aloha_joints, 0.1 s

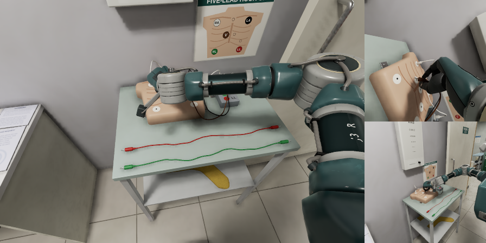R joints 92 35 -101 109 27 -64 57, 629 -30 118, 45 -23 -86, 81 50 30, 2, tips 17 34 125, 16 57 126, 7 44 65, -10 42 58, -22 41 53. Torso joints 612. Base. Head -10 50. Camera 130 -16 529, 63 -11 -77, -17 -99 0
[1.597, 0.614, -1.756, 1.895, 0.478, -1.118, 0.996, 0.02, 0.017, 0.034, 0.125, 0.016, 0.057, 0.126, 0.007, 0.044, 0.065, -0.010, 0.042, 0.058, -0.022, 0.041, 0.053, 0.612, 0.000, 0.000, 0.000, -0.173, 0.872]

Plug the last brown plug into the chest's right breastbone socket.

[1.680, 0.488, -1.841, 1.785, 0.545, -1.204, 0.836, 0.00, 0.018, 0.043, 0.122, 0.018, 0.048, 0.123, 0.007, 0.044, 0.065, -0.010, 0.042, 0.057, -0.022, 0.041, 0.053, 0.607, 0.000, 0.000, 0.000, -0.173, 0.872]
